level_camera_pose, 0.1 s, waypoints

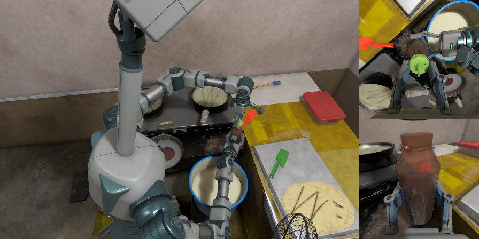R 252 991 768, 41 15 90, 91 -1 -41, 59. L 243 865 763, -1 100 -1, -58 -1 -81, 39. Base. Camera 1133, -4 74 67, 100 6 0
R563748442541515590591499459059 L561716441499600499442499419039 B500500500

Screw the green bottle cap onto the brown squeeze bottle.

R563747442541515590591499459050 L561716441499600499442499419001
